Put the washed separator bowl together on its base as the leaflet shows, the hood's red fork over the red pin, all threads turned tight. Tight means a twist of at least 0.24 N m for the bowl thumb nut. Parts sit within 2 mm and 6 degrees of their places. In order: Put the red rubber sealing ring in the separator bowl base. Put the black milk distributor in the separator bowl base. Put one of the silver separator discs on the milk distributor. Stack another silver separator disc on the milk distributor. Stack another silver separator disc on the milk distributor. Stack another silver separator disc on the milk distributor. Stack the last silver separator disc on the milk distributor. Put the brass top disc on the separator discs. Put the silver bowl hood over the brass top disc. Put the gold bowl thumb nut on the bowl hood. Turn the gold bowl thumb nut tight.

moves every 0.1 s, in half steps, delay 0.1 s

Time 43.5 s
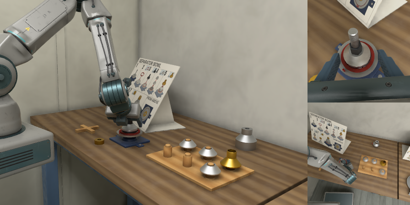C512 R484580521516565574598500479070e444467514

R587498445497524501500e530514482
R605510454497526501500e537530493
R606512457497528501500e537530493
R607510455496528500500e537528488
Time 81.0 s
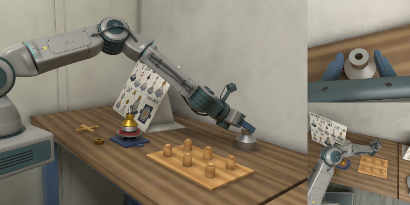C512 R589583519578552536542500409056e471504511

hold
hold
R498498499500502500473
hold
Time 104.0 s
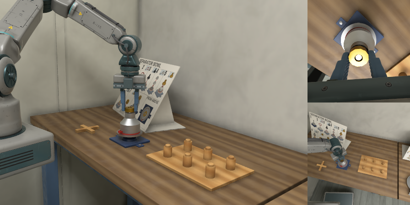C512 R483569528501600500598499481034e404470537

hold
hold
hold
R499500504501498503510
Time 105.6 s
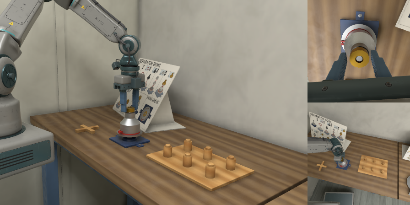C512 R482569528500600500554500584044e410459526

R500500500500386500500
R500498500500386500500e520478465
R498500499501386498500
R500500500501384498500
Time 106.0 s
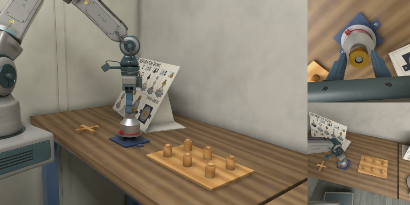C512 R482569529500600500477500597044e415454518

R501500498500384500500
R500500500498386499500
R500500500500386500500e519488471
R500500500500386500500
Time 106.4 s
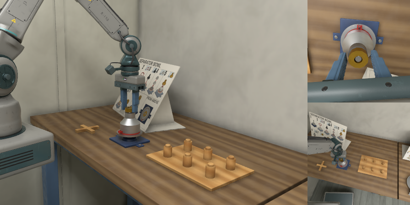C512 R482570529500600500414500551044e420451511

R500500500500386500500
R500500500501386498500
R500500500501386498500
R500498500500386500500
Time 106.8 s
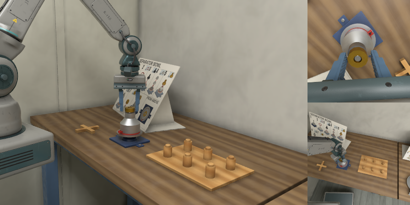C512 R482570529500600500404500473044e424449504

R500500500498386499500
R500500500500386500500e515496478
R500500500500386500500
R500500500500386500500
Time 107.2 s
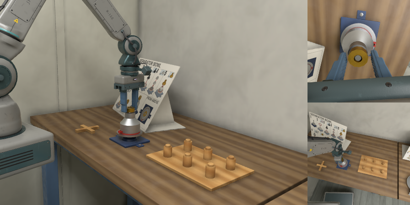C512 R482570529500600500453500412044e427448499

R500500500500386500500
R500500500500410500500
R500500500500452500500
hold
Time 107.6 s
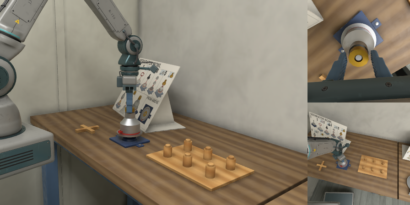C512 R482570529500600500512500401044e430447495

hold
R500500500500502500483
hold
hold
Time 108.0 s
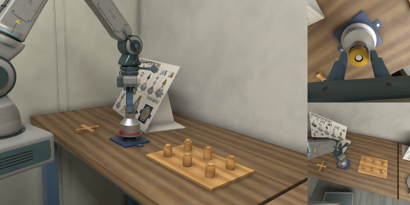C512 R482570529500600500512500401034e430447495

hold
R500500500500524500500
R500500500500566500492
R500500500500600500500e482502525
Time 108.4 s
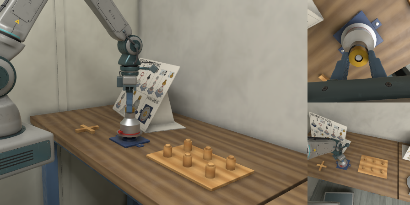C512 R482570529500600500492500400034e429448496

R500500500500614500500
R500500500500614500500
R501500498500614500500
R499500497500614500500e479504528
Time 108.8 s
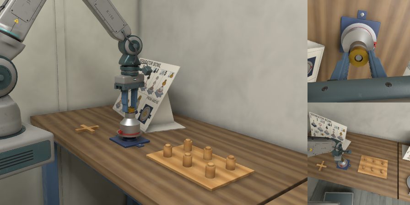C512 R482570529500600500424500436034e426448501

R499500497502616501500
R499500497500616500500
R497500497500614500500e477508532
R497500497500614500500
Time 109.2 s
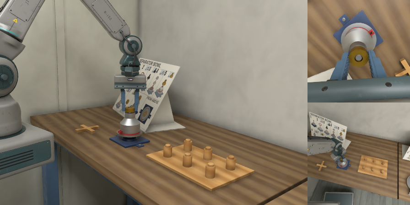C512 R483570529500600500401500511034e422450507

R497500497499614502500
R497500497499616502500
R495500496499614502500e476514536
R494500498501614503500
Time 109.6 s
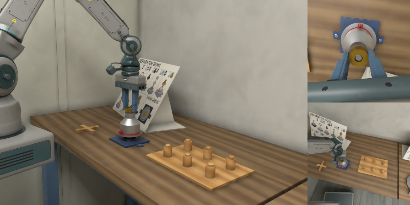C512 R483570529500600500439500579034e418452514

R494500498501614503500
R494500498501616503500e477522538
R494500500501616503500
R494500500501614503500
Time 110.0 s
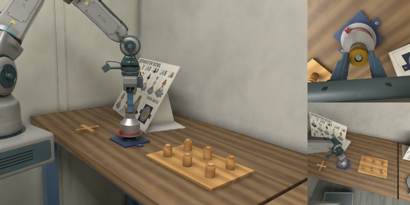C512 R483570528501600500516500599034e413457522

R494500500501614503500
R494500500501614503500e476532540
R493500502501614503500
R495500502501614503500
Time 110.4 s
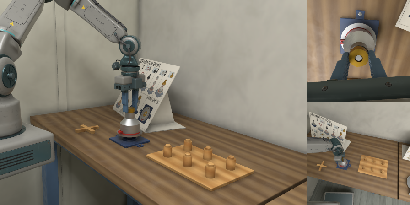C512 R483570528501600499582500558034e408463530

R495500502501614503500e481536540
R495500502501614503500
R497500503501614503500
R497500503501590503500
